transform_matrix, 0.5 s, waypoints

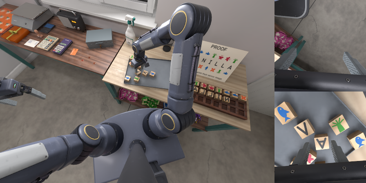R 485 -145 65, -1 0 -100, -39 92 0, 49. L 289 413 294, 0 0 -100, 0 100 0, 110. Base. Head -14 66. Camera 30 -14 709, 39 -10 -91, -25 -97 0
right matrix: -0.921 -0.389 -0.005 0.485 -0.389 0.921 -0.003 -0.145 0.006 0.000 -1.000 0.065; gripper: 0.049
left matrix: -1.000 0.000 -0.001 0.289 0.000 1.000 -0.002 0.413 0.001 -0.002 -1.000 0.294; gripper: 0.110
base: 0.000 0.000 0.000
head: -0.251 1.150

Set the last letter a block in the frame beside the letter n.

right matrix: -0.905 -0.425 -0.001 0.491 -0.425 0.905 -0.002 -0.137 0.001 -0.001 -1.000 0.057
left matrix: -1.000 0.000 -0.001 0.289 0.000 1.000 -0.002 0.412 0.001 -0.002 -1.000 0.294
base: 0.000 0.000 0.001
